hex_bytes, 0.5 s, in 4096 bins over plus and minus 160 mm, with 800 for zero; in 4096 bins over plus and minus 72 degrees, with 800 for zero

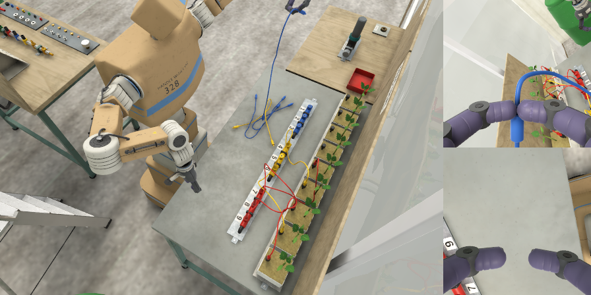R -117 1043 471, 6 100 -4, -63 7 77, 18, tips 0 -17 130, 0 17 131. L 262 625 929, -18 26 -95, -60 73 32, 0, tips 0 8 131, 0 -8 132. Base. Camera 2083, 0 85 52, 100 0 0

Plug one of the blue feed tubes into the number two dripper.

800800800800800800DB6800800800800800800800800800800800800FFF8007E47E18008187CE800800800
